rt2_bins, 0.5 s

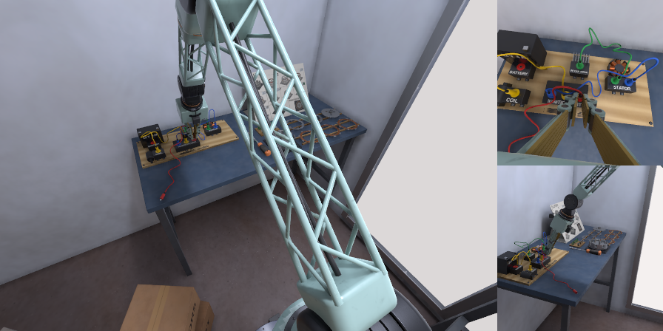R 1021 0 90, 40 1 -91, -1 -100 -1, 10. Base. Camera 54 172 744, 65 -33 -68, -45 -89 0

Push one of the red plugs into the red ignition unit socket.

0 127 128 108 129 131 129 255 128 128 128
